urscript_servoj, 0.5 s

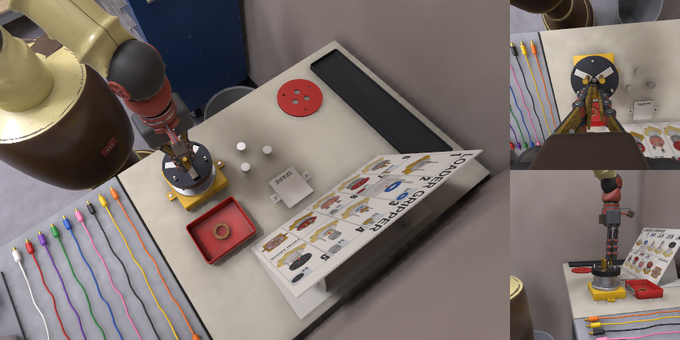R joints 0 5 32 98 -1 45 -150, 540 3 162, 0 -1 -100, 48 88 -1, 10. Torso joints 255. Base. Camera 851 -189 784, -23 35 -91, 89 45 -5
servoj([-0.0077, 0.0836, 0.5654, 1.7074, -0.0113, 0.7816, -2.6250])
rq_move(235)
set_torso([0.255])
set_base([0.000, 0.000, 0.0000])

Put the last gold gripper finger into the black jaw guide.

servoj([-0.0054, 0.0755, 0.5691, 1.7165, -0.0036, 0.7694, -2.6326])
rq_move(254)
set_base([0.000, 0.000, -0.0001])
